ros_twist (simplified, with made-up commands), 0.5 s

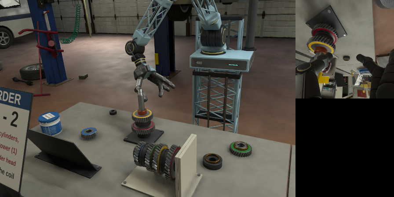R 576 -190 1112, 31 48 -82, -85 53 -1, 70, tips 0 -48 175, 30 124 157, 0 45 178, -30 123 158. Base. Camera 1665 372 1628, -81 -44 -40, -45 89 -7

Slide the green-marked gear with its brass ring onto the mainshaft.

twist: {linear: {x: -0.150, y: 0.172, z: 0.012}, angular: {x: 0.00, y: -0.01, z: 0.37}}
gripper: {position: 0.109}
thumb: {thumb_x: 0.000, thumb_y: -0.030, thumb_z: 0.000}
index: {index_x: 0.000, index_y: 0.002, index_z: -0.002}
middle: {middle_x: 0.000, middle_y: 0.030, middle_z: 0.000}
ring: {ring_x: 0.000, ring_y: 0.002, ring_z: -0.002}
cmd_vel: {linear: {x: 0.000, y: 0.000}, angular: {z: 0.000}}
